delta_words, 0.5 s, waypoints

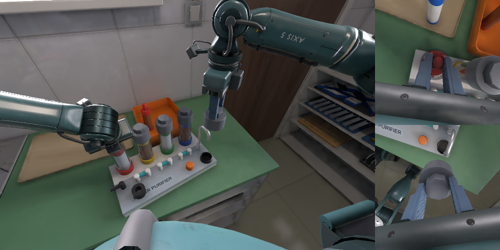R 76 261 341, 0 100 0, 46 0 89, 37. L -231 376 326, -30 82 49, 85 -1 53, 17. Base. Camera 1361, 0 68 73, 100 0 0

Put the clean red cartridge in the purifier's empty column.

R away 1 tipaway 0 close 10 L left 1 down 1 tipnear 1 open 15 B500500500
